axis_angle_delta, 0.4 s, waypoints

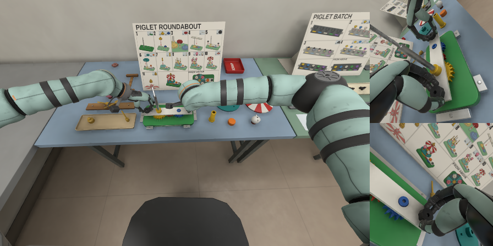R 549 -9 56, 0 0 -100, 100 -5 0, 20, tips 12 24 104, 20 56 105, 5 56 105. L 539 181 57, 0 0 -100, -46 89 0, 21, tips 13 -23 104, 21 -56 106, 5 -56 106. Base. Head 1 46. Camera 172 3 517, 54 1 -84, 2 -100 0

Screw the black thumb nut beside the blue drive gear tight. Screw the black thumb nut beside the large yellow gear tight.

right position: -0.1 0.0 0.1; rotation: 0.01 0.00 1.00 23.2; gripper: 2.3; thumb: 0.0 -0.1 0.0; index: 0.0 0.2 0.0; middle: 0.0 0.2 0.0
left position: -0.1 0.0 -0.1; rotation: 0.02 0.00 1.00 23.3; gripper: 2.3; thumb: 0.0 0.1 0.0; index: 0.0 -0.2 0.0; middle: 0.0 -0.1 0.0
base: 0.0 0.1 0.0
